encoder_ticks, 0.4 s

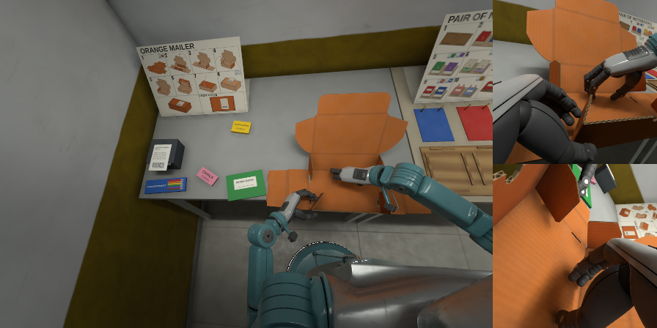R joints 35 18 -55 110 31 -68 -17, 420 23 837, 26 -2 -97, 26 96 5, 44, tips 11 19 123, 20 76 125, 4 80 125. L joints -27 12 10 131 68 -55 5, 310 144 862, 3 -82 -58, -100 1 -6, 39, tips 15 -20 124, 21 -75 126, 4 -74 125. Torso joints 305. Base. Camera 149 251 1648, 37 16 -91, 5 -99 -15
2449,2248,1427,3300,2402,1273,1854,44,11,19,123,20,76,125,4,80,125,1738,2190,2157,3541,2817,1422,2101,39,15,-20,124,21,-75,126,4,-74,125,305,0,0,2048

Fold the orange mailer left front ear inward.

2440,2252,1426,3286,2406,1288,1847,49,15,16,124,21,78,125,4,79,125,1729,2194,2125,3545,2800,1453,2099,30,15,-27,125,21,-75,126,4,-66,125,304,0,0,2048
